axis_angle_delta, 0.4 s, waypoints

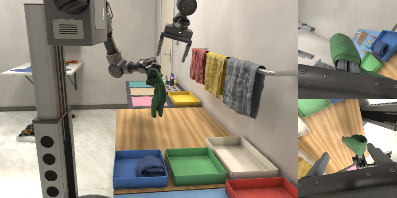R 446 -108 422, -24 18 -95, -97 1 24, 98. L 375 -29 309, 1 -100 -1, -28 0 -96, 4. Base. Camera 362 -1164 537, -1 96 -28, 100 1 1

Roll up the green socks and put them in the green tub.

right position: 0.0 0.0 0.0; rotation: 0.23 -0.81 0.54 0.4
left position: -0.1 0.1 0.0; rotation: 0.11 -0.99 -0.07 19.5; gripper: 0.3
base: 0.0 0.0 0.0
